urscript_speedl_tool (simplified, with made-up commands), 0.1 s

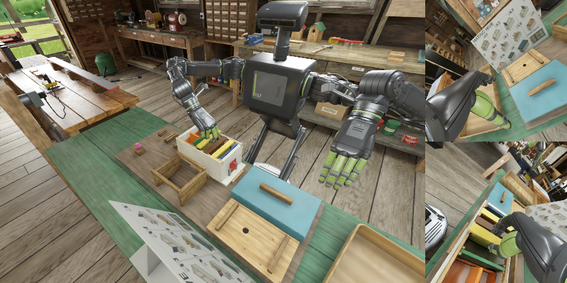R -37 497 632, 2 100 2, 74 0 -67, 19, tips 15 28 124, 24 62 125, 6 63 125, -9 41 61, -21 40 55. L 301 394 356, 0 100 0, 64 0 77, 96, tips 15 12 123, 21 -106 124, 4 -106 125, -13 -107 122, -28 -104 102. Base. Camera 646, -3 63 77, 100 4 0

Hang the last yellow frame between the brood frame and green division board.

right: speedl(in_tool([-0.005, -0.004, 0.010, 0.00, -0.06, -0.04]), a=5)
right: rq_move(244)
right: set_thumb([0.000, 0.000, 0.000])
right: set_index([0.000, 0.000, 0.000])
right: set_middle([0.000, 0.000, 0.000])
right: set_ring([0.000, 0.000, 0.000])
right: set_little([0.000, 0.000, 0.000])
left: speedl(in_tool([0.000, 0.000, 0.000, 0.00, 0.00, 0.00]), a=5)
left: rq_move(0)
left: set_thumb([0.000, 0.000, 0.000])
left: set_index([0.000, 0.000, 0.000])
left: set_middle([0.000, 0.000, 0.000])
left: set_ring([0.000, 0.000, 0.000])
left: set_little([0.000, 0.000, 0.000])
set_base([0.000, 0.000, 0.00])
